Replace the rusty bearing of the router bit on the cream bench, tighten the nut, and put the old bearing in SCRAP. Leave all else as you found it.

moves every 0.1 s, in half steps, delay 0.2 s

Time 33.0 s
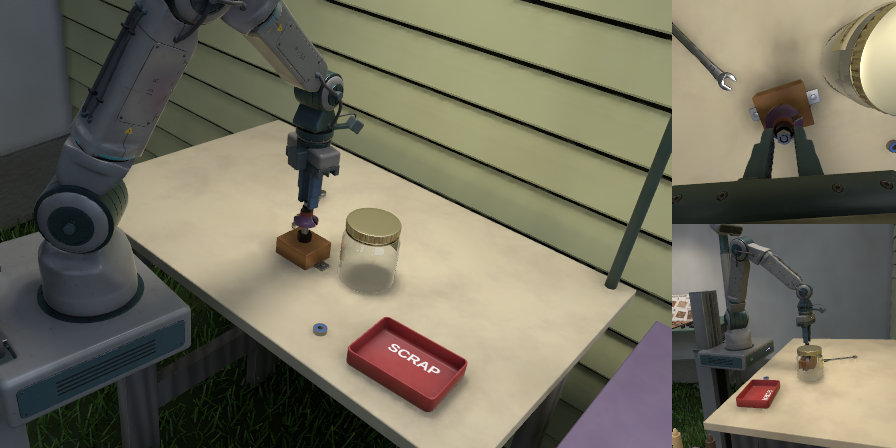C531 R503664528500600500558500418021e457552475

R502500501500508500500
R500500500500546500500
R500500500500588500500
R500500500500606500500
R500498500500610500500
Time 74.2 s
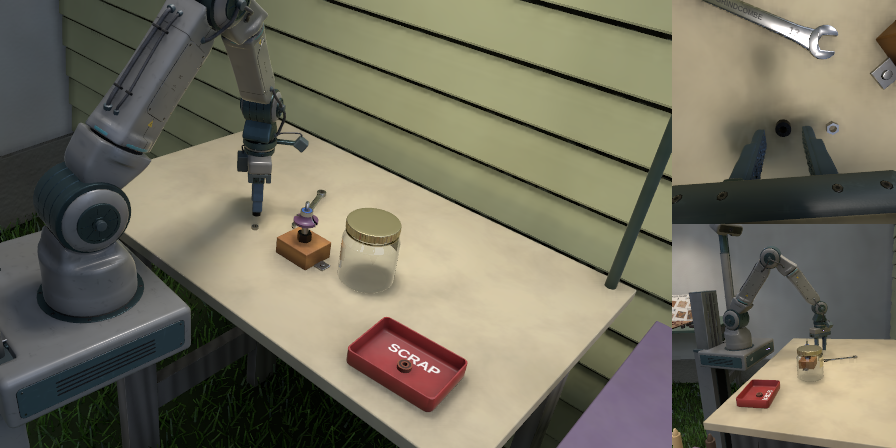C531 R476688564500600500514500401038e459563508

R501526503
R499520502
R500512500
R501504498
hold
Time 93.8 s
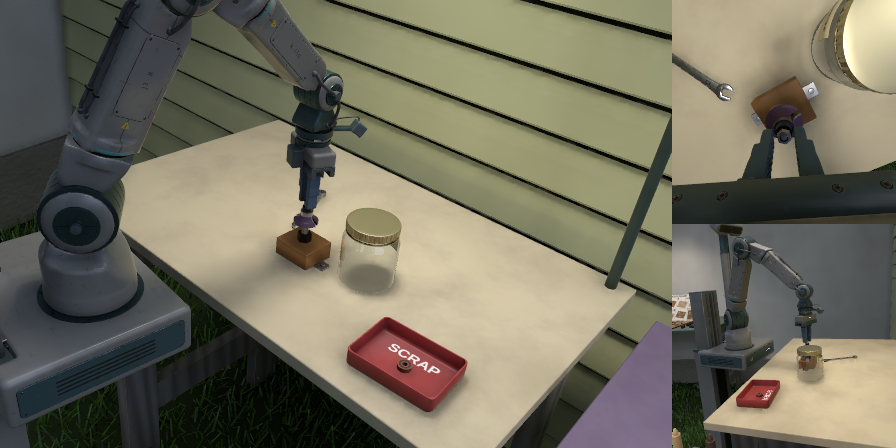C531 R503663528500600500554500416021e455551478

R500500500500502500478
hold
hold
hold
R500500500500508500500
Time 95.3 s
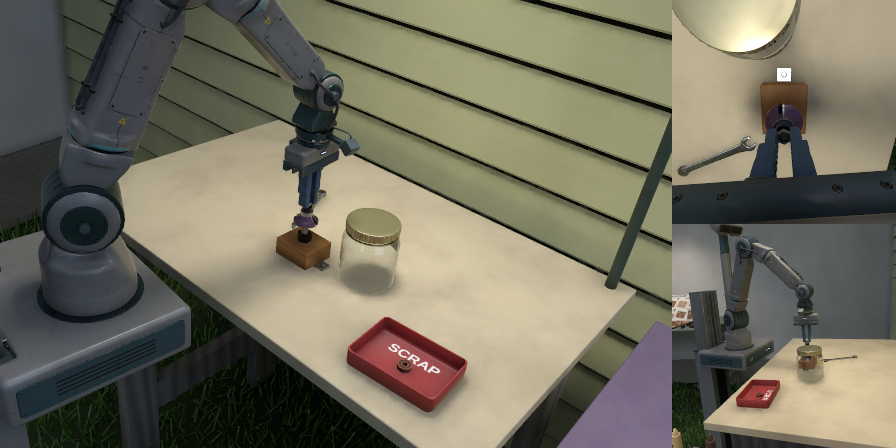C531 R503664528500600500425500434012e450550484

R500500500500608500500
R500500500500608500500
R500500500499610502500
R500500500501610503500
R500500500502608501500
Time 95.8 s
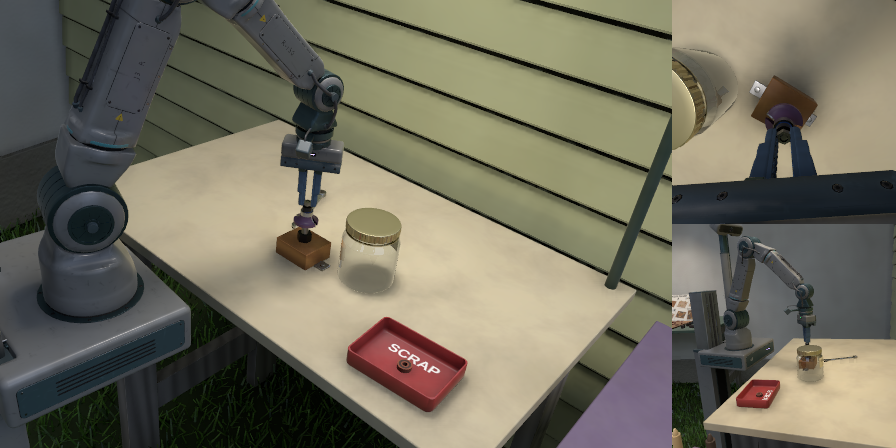C531 R503664528500600500405500530012e448550488

R498500499500608500500
R498500499500608500500
R498500499499610502500
R500500500499610502500
R500500500500608500500
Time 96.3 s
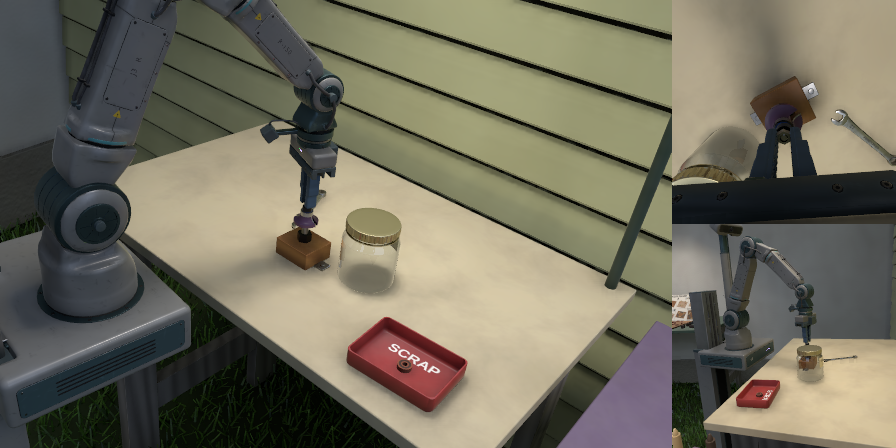C531 R503664528500600500477500597012e445550491

R500500500502608501500
R500500500502608501500
R500500500500610500500
R500500500500610500500
R500500500500608500500
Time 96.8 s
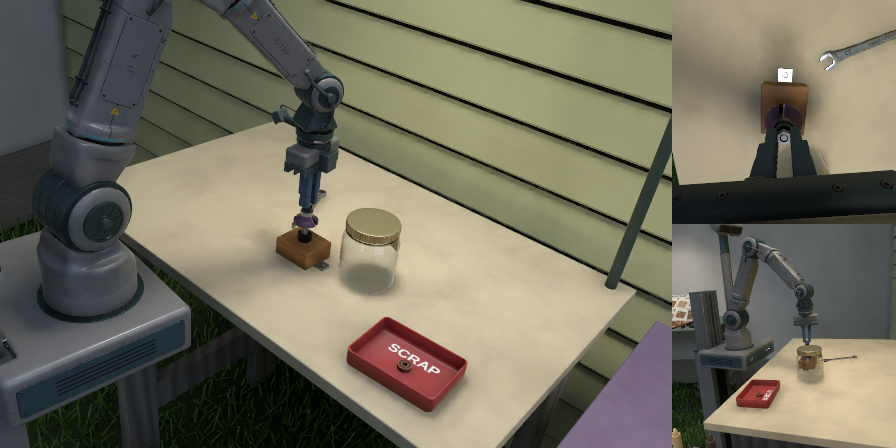C531 R503664528500600500571500570012e443550494

R500500500499608502500
R500500500501608503500
R500500500502602501500
R500500500500564500500
hold
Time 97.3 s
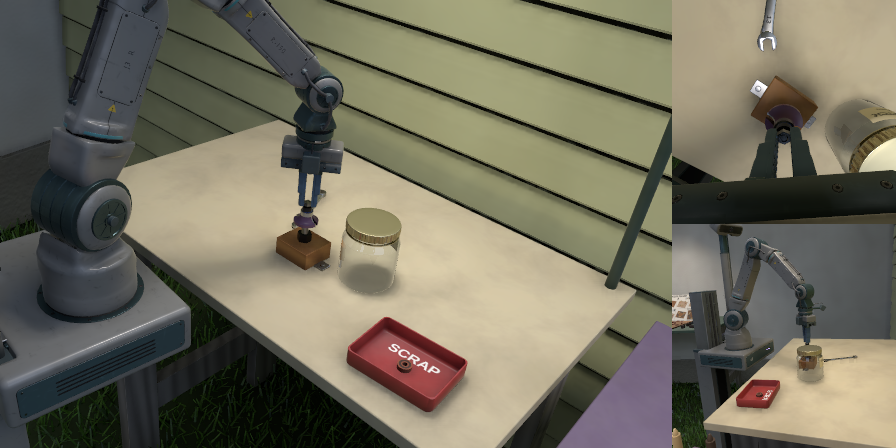C531 R503664528500600500597500476012e440551499

hold
R500500500500500500500
hold
R500500500500500500510
R500500500500500500509
hold
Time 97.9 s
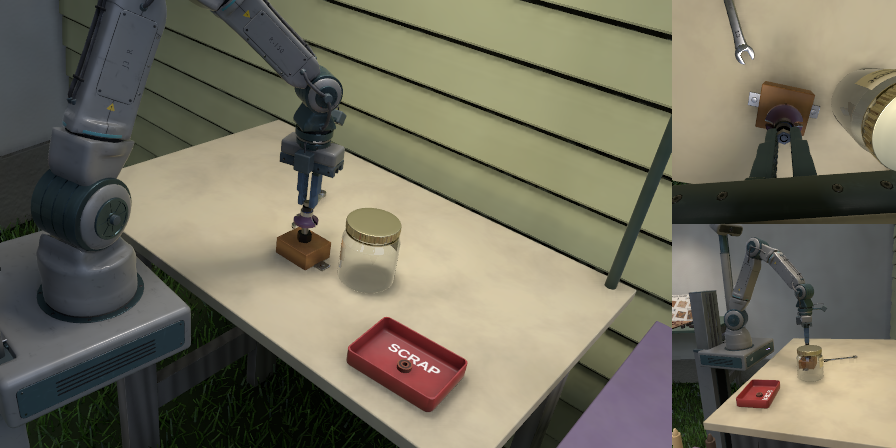C531 R503664528500600500591500458014e440551499

hold
R500500500500492500500
R500500500500456500500
R500500500500416500500
R500500500500396500500
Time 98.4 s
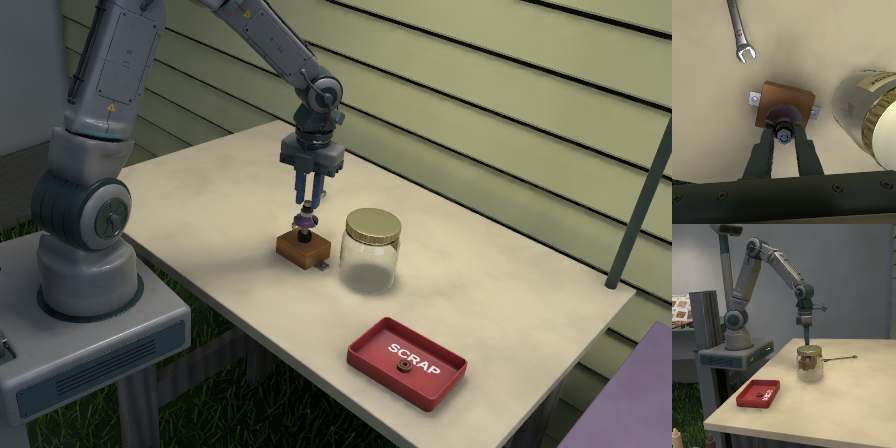C531 R503664528500600500596500471021e440551498

R500498500501394498500
R500498500501394498500
R500500500500394500500
R500500500500394500500
R500500500500392500500
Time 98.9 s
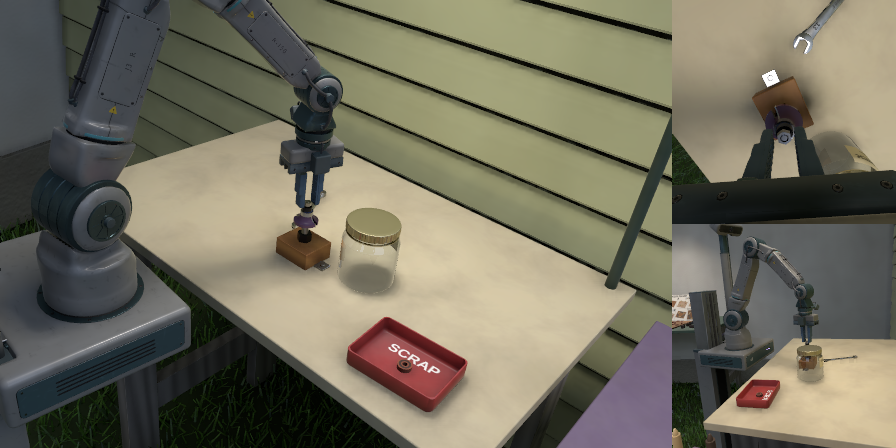C531 R503664528500600500577500564021e443550494

R500500500500392500500
R500500500500394500500
R500500500501394498500
R500500500501394498500
R500500500500394500500
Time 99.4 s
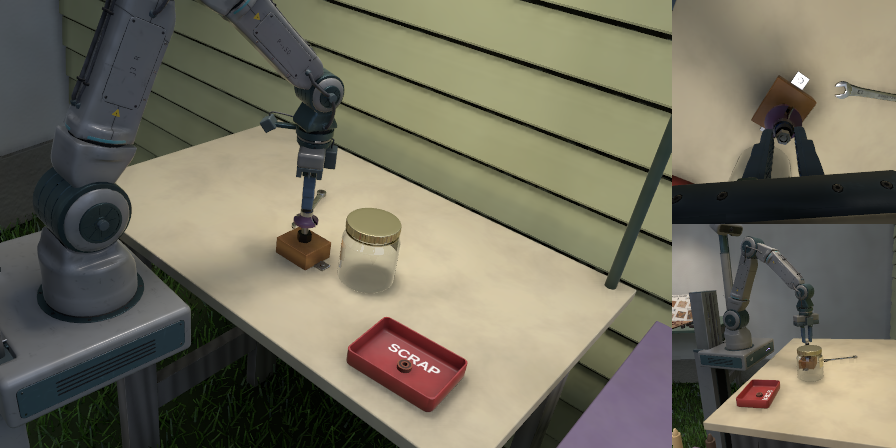C531 R503664528500600500486500599021e445550491

R500500500500394500500
R500500500500394500500
R499500497500394500500
R500500500501394498500
R500500500501392498500
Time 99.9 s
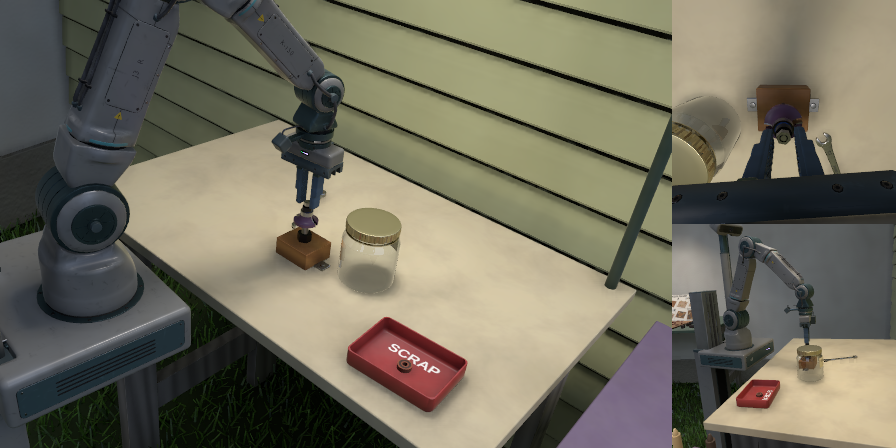C531 R503664528499600500409499542021e448550487

R500500500498392499500
R500500500498394499500
R500500500500394500500
R501500498500394500500
R500500500500394500500
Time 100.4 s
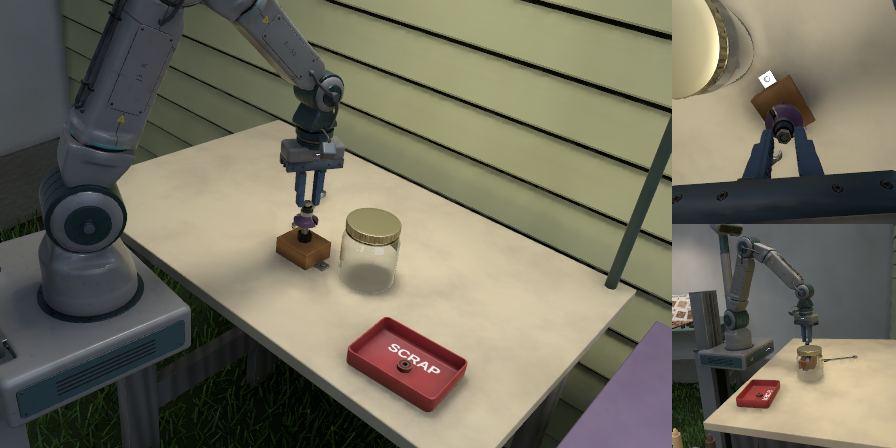C531 R503664528500600499416500445021e450550484

R500500500500394500500
R500500500503394499500
R500500500502400501500
R500498500500438500500
hold
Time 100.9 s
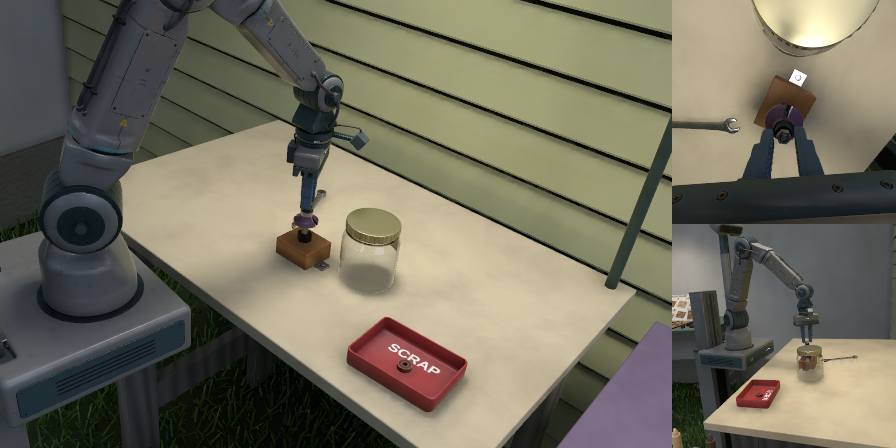C531 R503664528500600500500500400021e453551481

R498500499500498500500
R501500498500500500478
hold
R500500500
hold
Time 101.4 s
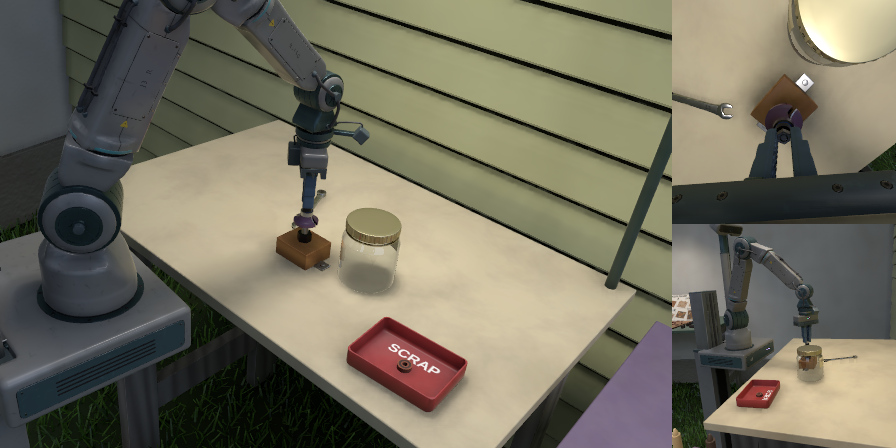C531 R503664528500600500509500400012e453551480

R500500500500508500500
R500500500500544500500
R500500500500584500500
R500500500500604500500
R500500500500606500500
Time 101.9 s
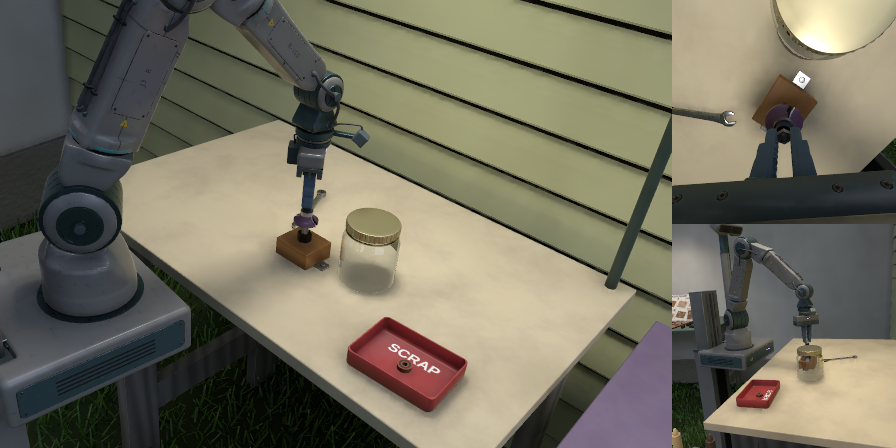C531 R503664528500600500477500403012e452550481

R500500500500606500500
R500500500500606500500
R500500500499606502500
R500500500499606502500
R500500500500606500500
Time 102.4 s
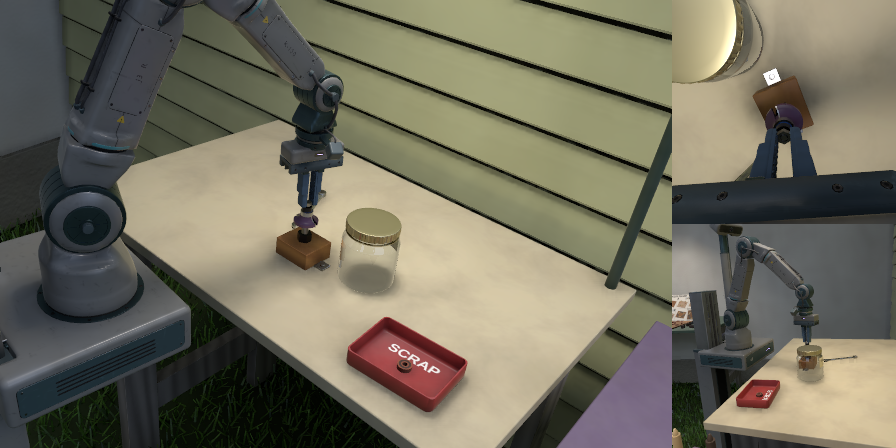C531 R503664528500600500405500468012e450550485

R500500500500608500500
R498500499500608500500
R498500499502606501500
R498500499501606503500
R498500499499606502500
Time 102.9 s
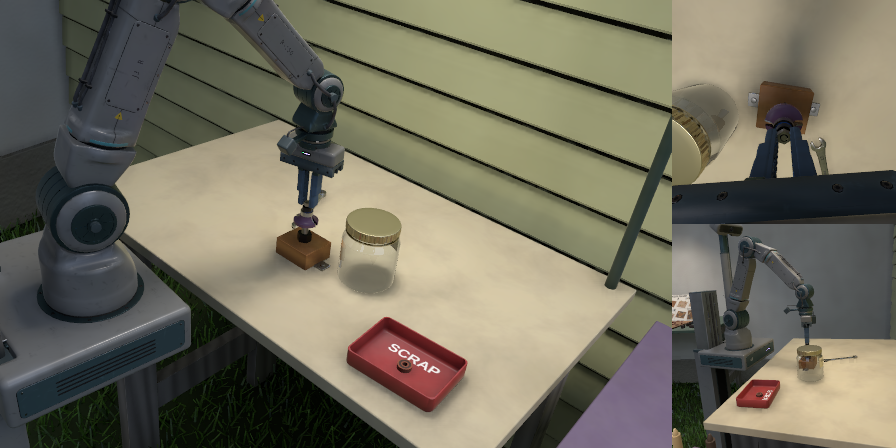C531 R503664528500600500422500563012e447550488

R498500499499606502500
R498500499501606503500
R498500499499606502500
R498500499499608502500
R500500500500608500500
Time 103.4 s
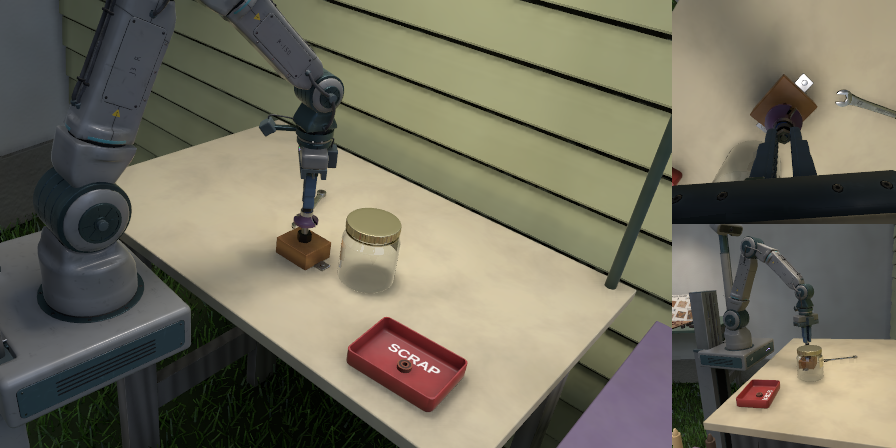C531 R503664528500600500511500599012e445550492

R500500500500606500500
R500500500502606501500
R500500500502606501500
R499500502499606502500
R499500502499606502500
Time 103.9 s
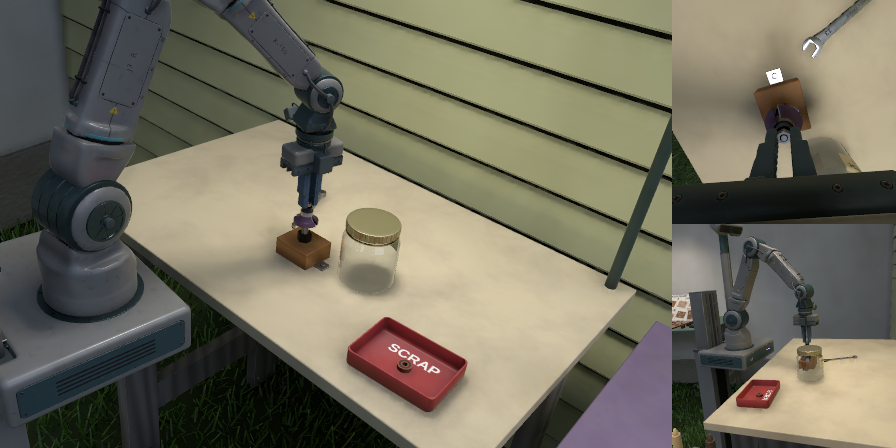C531 R503664528500600500590500543012e442550495

R499500502500606500500
R500500500500600500500
R500500500500562500500
R500500500500522500500
hold
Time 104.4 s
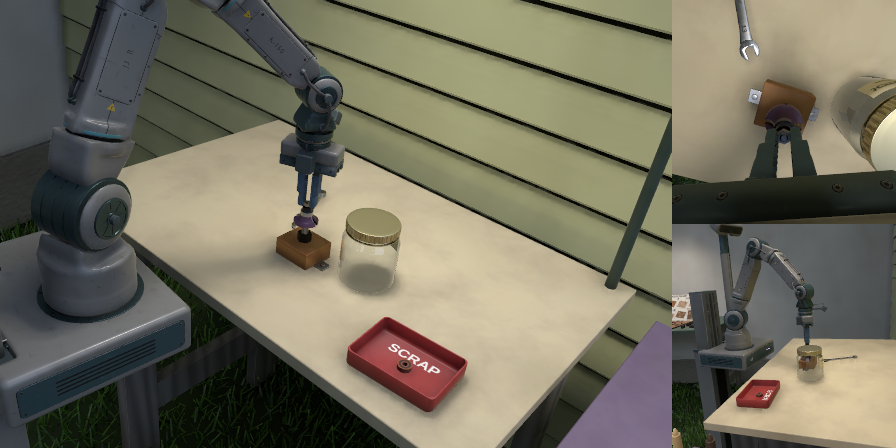C531 R503664528500600500591500459012e440551499

hold
R500500500500500500510
R500500500500500500509
R500500500500492500500
R500500500500454500500
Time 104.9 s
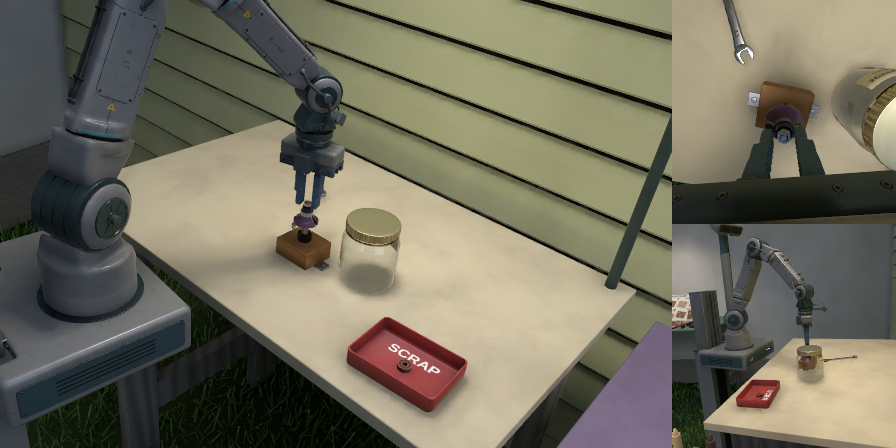C531 R503664528500600500591500458021e440551499

R500500500500414500500
R500500500500398500500
R500500500501394498500
R502500501501394498500
R500498500500394500500
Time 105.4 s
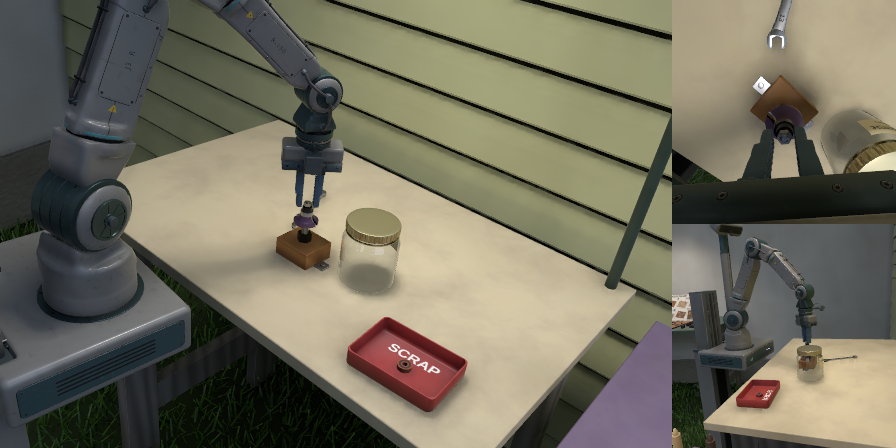C531 R503664528501600500596500529021e442550496

R500500500500394500500
R500500500500392500500
R500500500500392500500
R500500500500394500500
R500500500500394500500
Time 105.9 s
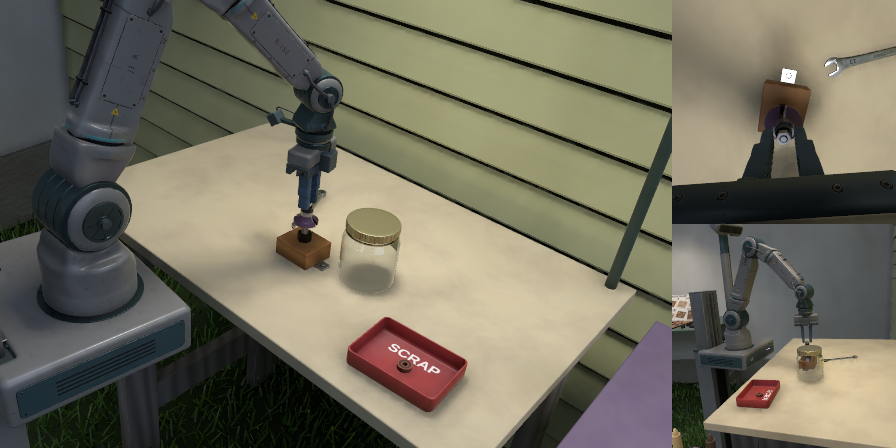C531 R503664528500600500526500597021e444550492

R500500500500394500500
R500500500500394500500
R499500497500394500500
R498500499501394498500
R500500500501394498500
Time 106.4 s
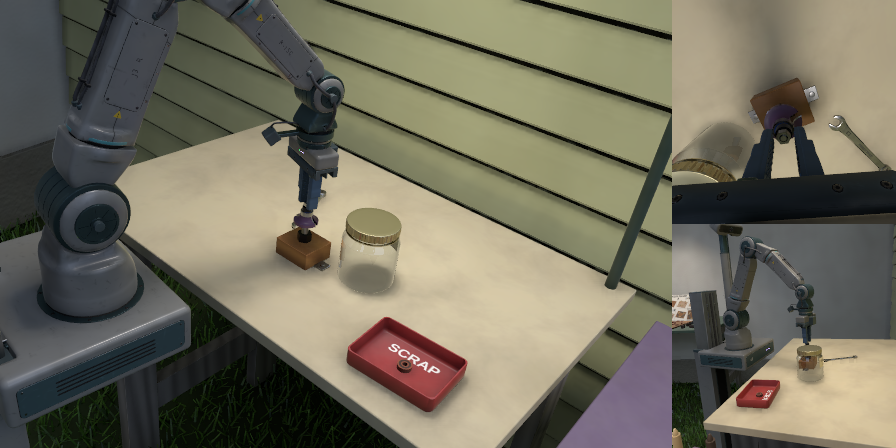C531 R503664528499600500433500574021e447550489

R500500500500392500500
R500500500500392500500
R500500500500394500500
R500500500501394498500
R500500500501394498500
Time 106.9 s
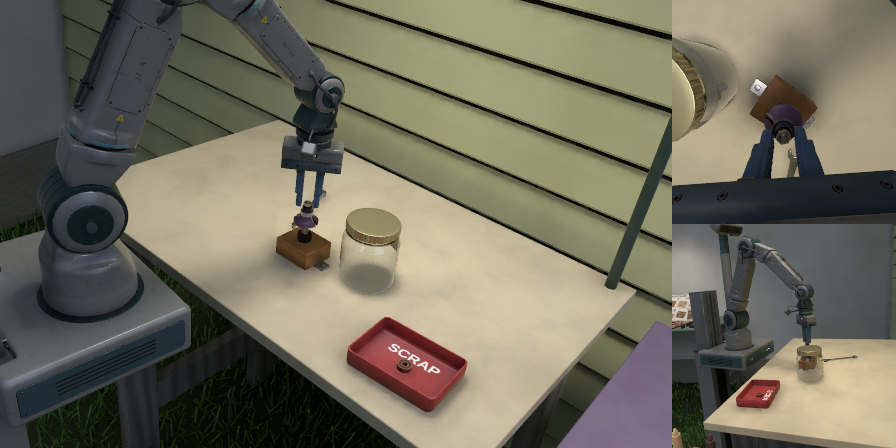C531 R503664528499600500402499482021e449550486

R501500498500394500500
R500500500500394500500
R500500500501394498500
R500500500501394498500
R500498500500400500500
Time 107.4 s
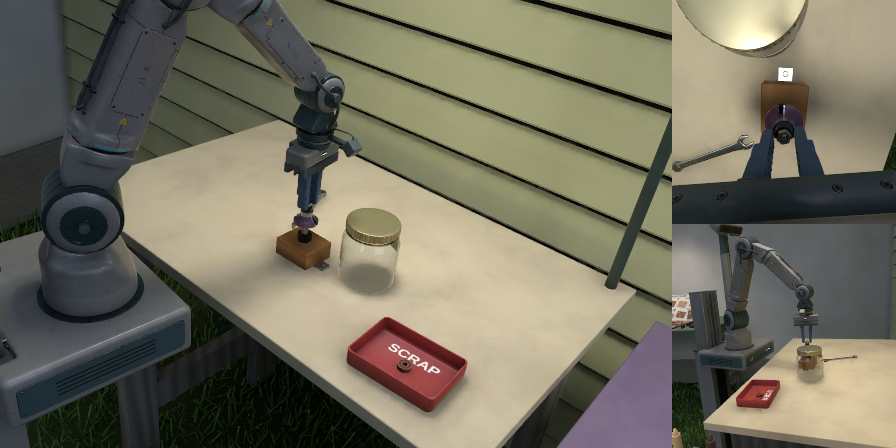C531 R503664528500600500462500407021e452550482

R500500500500438500500
R501500498500478500500
hold
R500500500500502500478
hold
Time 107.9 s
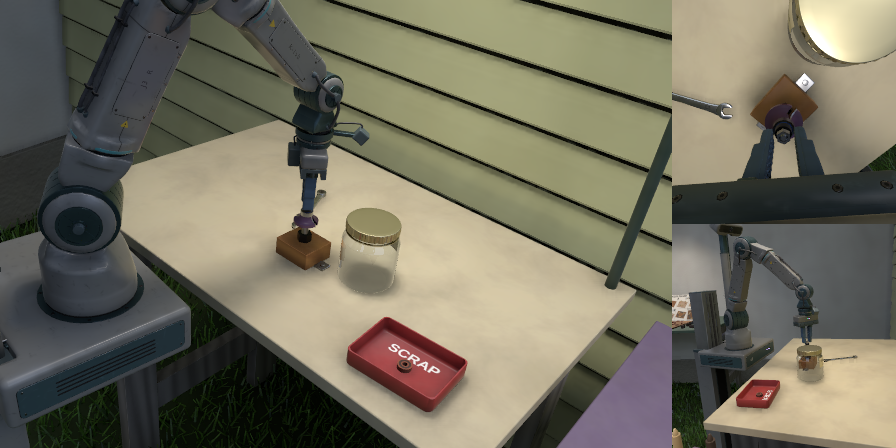C531 R503664528500600500510500400021e454551480

R500500500
hold
R500500500500506500500
R500500500500544500500
R500500500500586500500
R500500500500604500500
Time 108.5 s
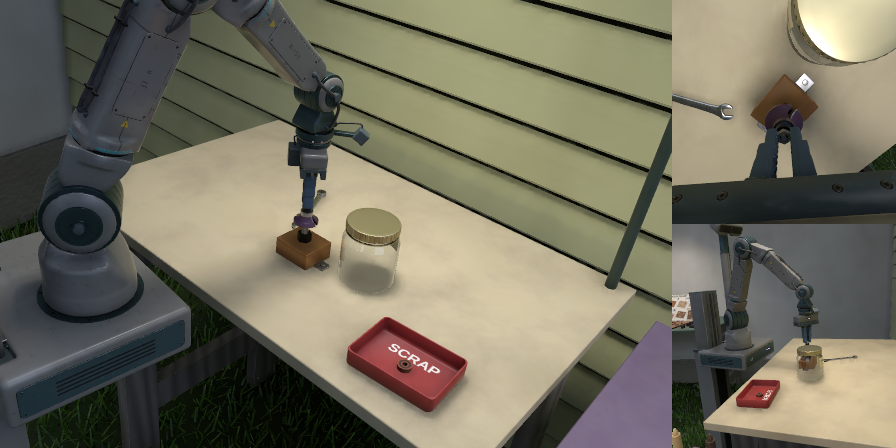C531 R503664528500600500503500400012e453551481

R500500500500606500500
R500500500500606500500
R500500500500606500500
R500500500499606502500
R500500500499606502500
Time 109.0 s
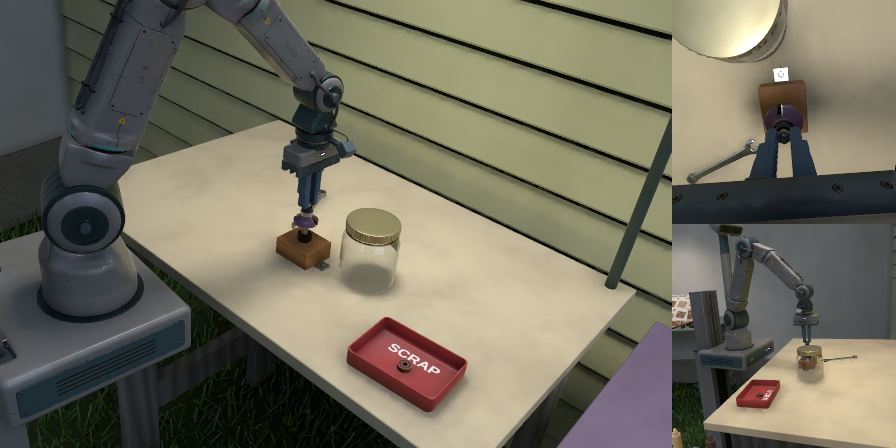C531 R503664528500600500419500441012e450550485

R500500500500606500500
R500500500500606500500
R498500499499606502500
R498500499501608503500
R498500499502608501500
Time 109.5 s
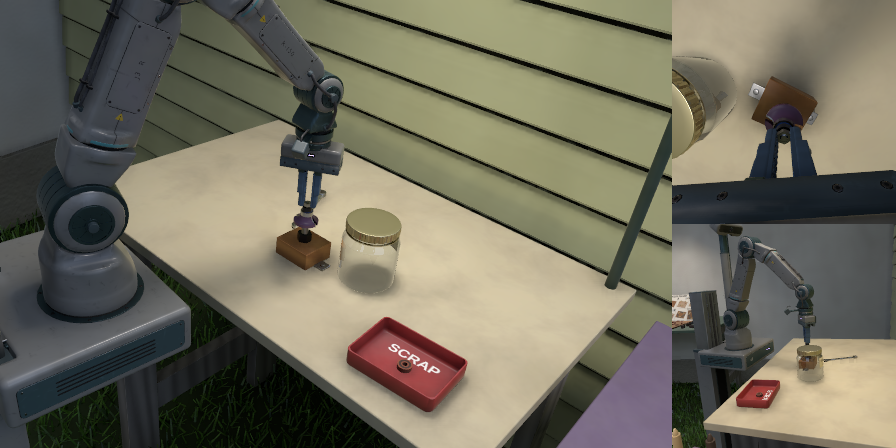C531 R503664528500600500407500537012e448550488

R498500499500606500500
R498500499499606502500
R498500499501606503500
R498500499501606503500
R500500500501606503500
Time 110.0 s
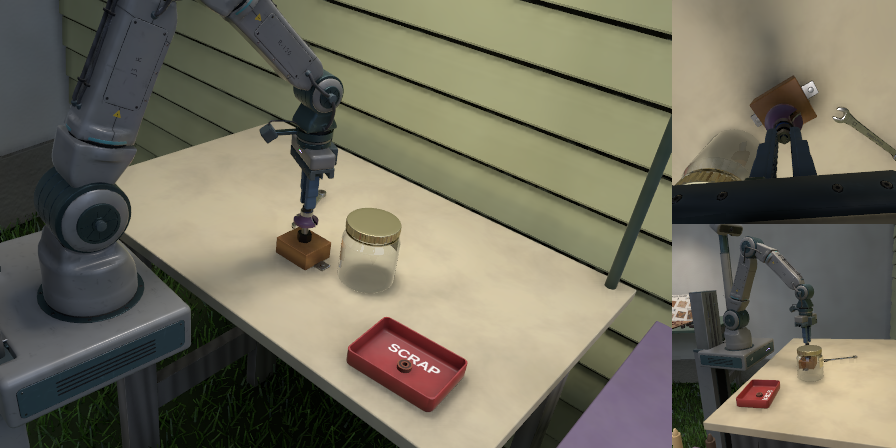C531 R503664528500600500482500598012e445550491

R500500500500606500500
R500500500500608500500
R500500500500608500500
R500500500500606500500
R500500500500606500500
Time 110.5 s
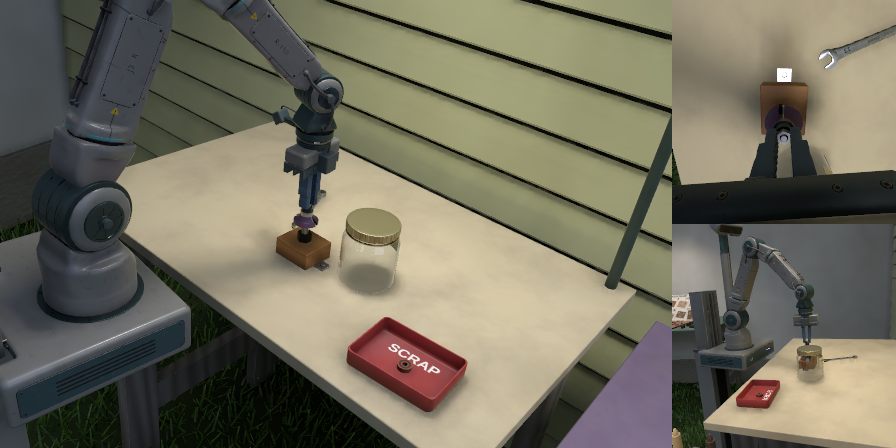C531 R503664528500600500573500568012e443550495

R499500502502606501500
R500500500502606501500
R500500500499598502500
R500500500500562500500
R500500500500522500500
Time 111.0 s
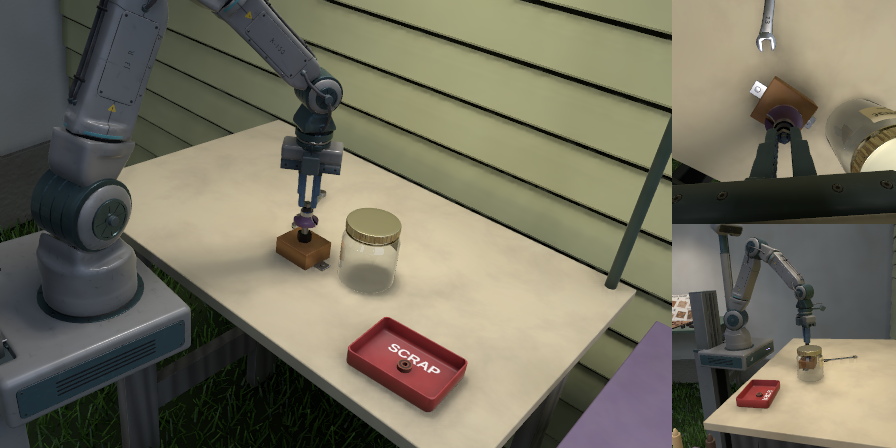C531 R503664528500600500597500475012e440551499

hold
hold
R500500500500500500510
R500500500500500500509
hold
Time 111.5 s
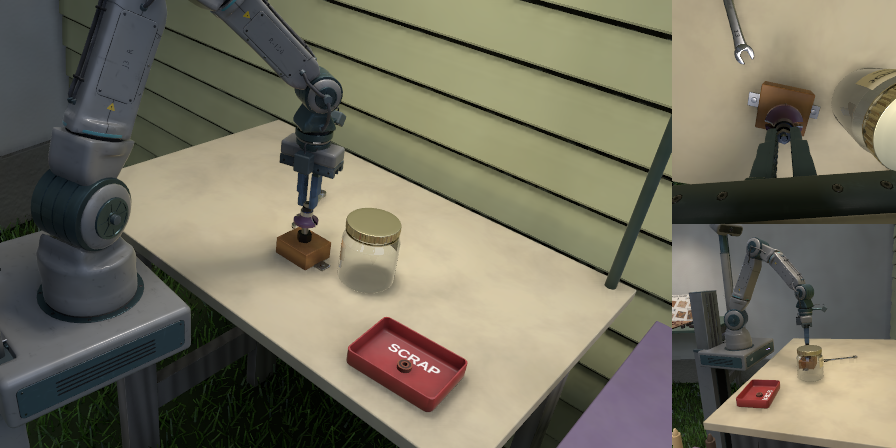C531 R503664528500600500591500458012e440551500

hold
R500500500500476500500
R500500500500432500500
R502500501500404500500
R500500500501396498500
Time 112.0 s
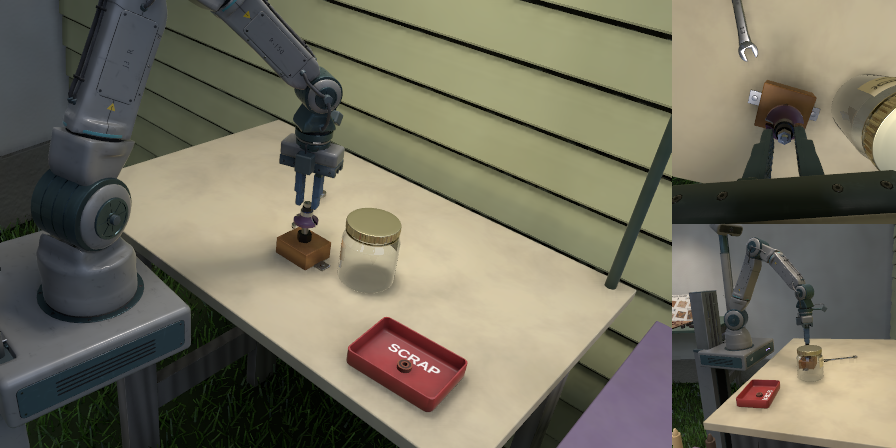C531 R503664528500600500598500480021e440551499

R500500500501394498500
R500498500500392500500
R500498500500392500500
R500500500500394500500
R498500499500394500500
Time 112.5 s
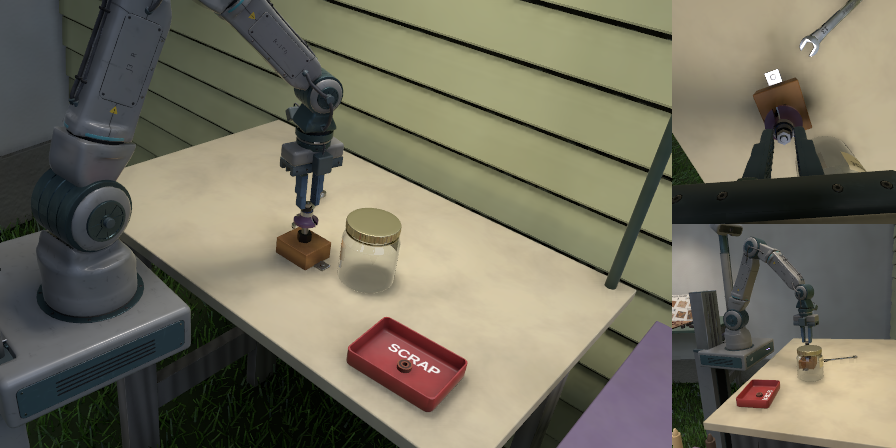C531 R503664528500600500569500572021e443550494

R500500500500394500500
R501500498500394500500
R500500500501394498500
R500500500501394498500
R500500500500394500500
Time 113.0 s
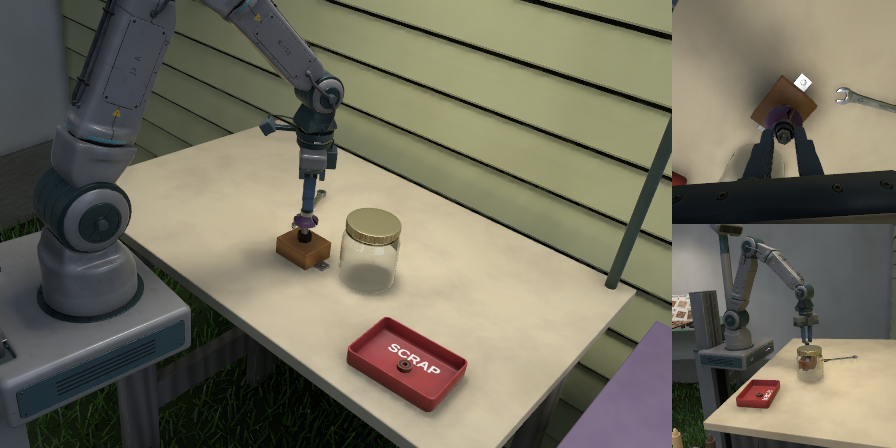C531 R503664528500600500477500597021e446550491

R500500500500392500500
R500500500500392500500
R501500498499394497500
R500500500501394498500
R498500499500394500500
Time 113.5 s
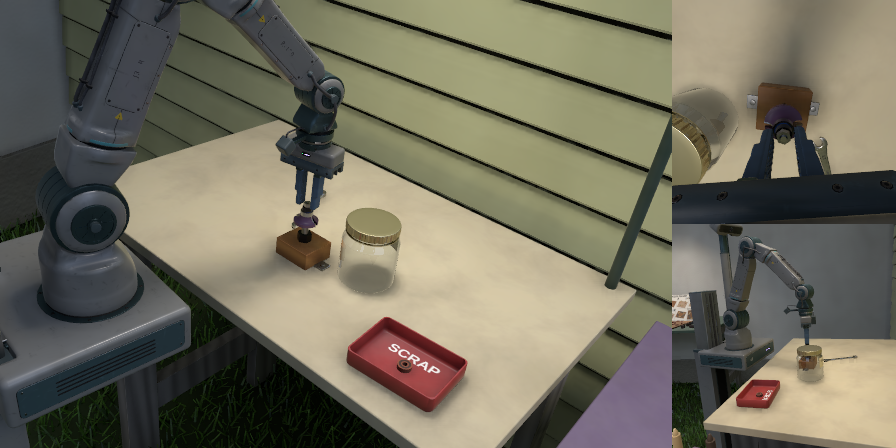C531 R503664528500600500405500532021e448550487

R500500500500394500500
R500500500500394500500
R500500500500394500500
R500500500501394498500
R500500500501394498500
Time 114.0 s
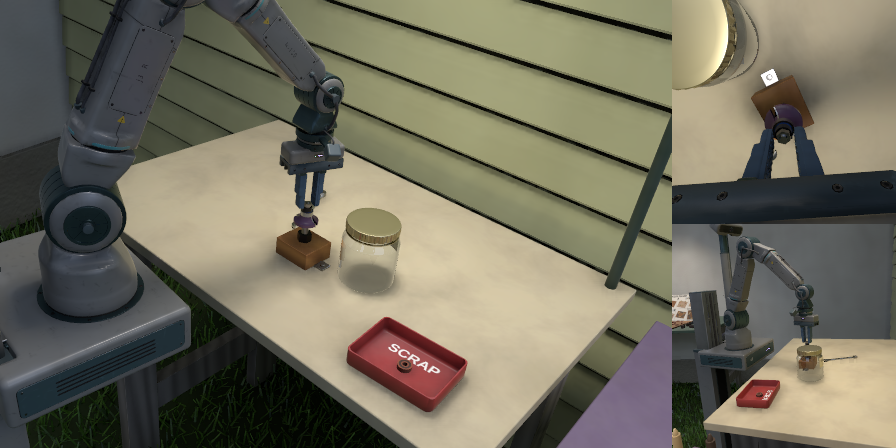C531 R503664528499600500422499437021e451550484

R500500500500392500500
R500500500500392500500
R500500500500418500500
R500500500500462500500
R500500500500490500500
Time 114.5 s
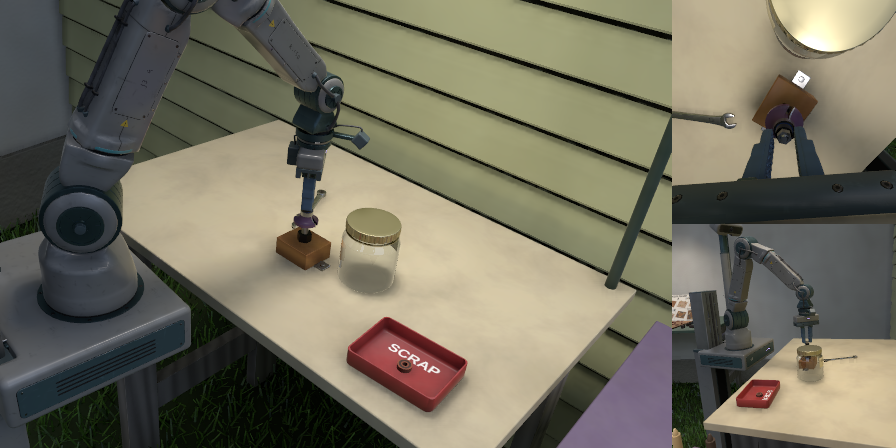C531 R503664528500600500505500400021e454551480

hold
R500500500501500498478
hold
R500500500500502500500
hold
